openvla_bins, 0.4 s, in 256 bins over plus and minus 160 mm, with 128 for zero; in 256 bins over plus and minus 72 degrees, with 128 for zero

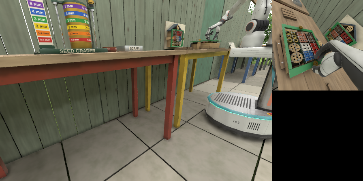R 948 -656 1430, -2 93 36, -98 -10 19, 33, tips 21 39 177, 33 94 178, 9 94 178, -14 57 94, -30 55 85. Base. Camera 807, -2 -94 -33

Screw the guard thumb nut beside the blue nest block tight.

129 129 130 127 69 107 62 128 128 128 128 128 128 128 128 128 128 128 128 128 128 128 128 128 128
